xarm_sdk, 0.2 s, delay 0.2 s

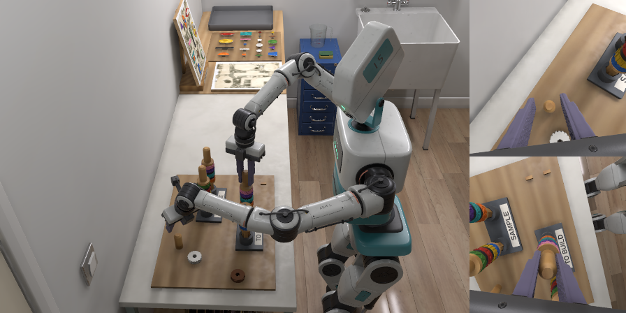R 461 42 215, 0 0 -100, -91 42 0, 27. L 702 177 124, 31 -35 -88, -76 -65 0, 47. Base. Camera 386 1319 1335, 7 -78 -62, -100 -6 -4
right.set_servo_cartesian([460.7, 41.7, 215.4, 179.9, 0.2, -115.1])
right.set_gripper_position(178)
left.set_servo_cartesian([702.4, 177.0, 123.8, -179.7, -28.1, -49.4])
left.set_gripper_position(309)
base.move(0.0, 0.0, 0.0)

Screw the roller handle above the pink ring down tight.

right.set_servo_cartesian([460.7, 41.6, 215.4, 179.9, 0.2, -115.1])
right.set_gripper_position(244)
left.set_servo_cartesian([702.4, 176.8, 123.9, -179.7, -28.1, -49.4])
